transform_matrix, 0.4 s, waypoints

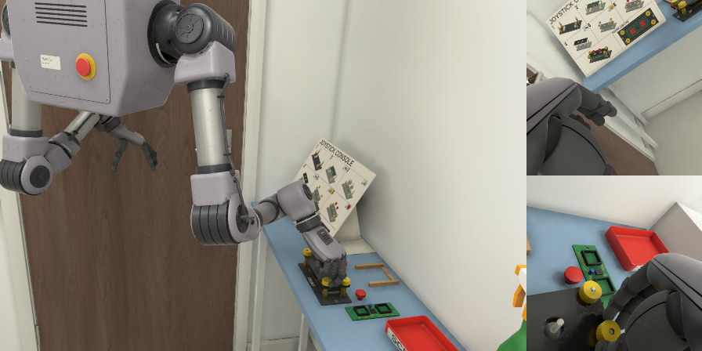R 255 -467 867, 0 0 -100, -22 -98 0, 20, tips 15 30 125, 22 64 125, 5 64 126, -11 40 66, -27 38 59. L 320 189 1019, 0 0 -100, -70 72 0, 96, tips 15 12 123, 26 -105 124, 5 -106 125, -16 -106 122, -40 -102 103. Base. Camera -721 -684 1484, 87 37 -34, 41 -91 6
right matrix: 0.976 -0.218 -0.003 0.255 -0.218 -0.976 0.000 -0.467 -0.003 0.000 -1.000 0.867; gripper: 0.020; thumb: 0.015 0.030 0.125; index: 0.022 0.064 0.125; middle: 0.005 0.064 0.126; ring: -0.011 0.040 0.066; little: -0.027 0.038 0.059
left matrix: -0.717 -0.697 -0.001 0.320 -0.697 0.717 -0.004 0.189 0.003 -0.003 -1.000 1.019; gripper: 0.096; thumb: 0.015 0.012 0.123; index: 0.026 -0.105 0.124; middle: 0.005 -0.106 0.125; ring: -0.016 -0.106 0.122; little: -0.040 -0.102 0.103
base: 0.000 0.000 0.000

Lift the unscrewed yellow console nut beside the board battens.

right matrix: 0.921 0.390 -0.005 0.255 0.390 -0.921 -0.003 -0.466 -0.006 0.000 -1.000 0.867; gripper: 0.002; thumb: 0.017 0.048 0.119; index: 0.021 0.056 0.123; middle: 0.005 0.056 0.122; ring: -0.011 0.040 0.063; little: -0.027 0.038 0.056
left matrix: -0.717 -0.697 0.000 0.320 -0.697 0.717 -0.004 0.190 0.003 -0.003 -1.000 1.019
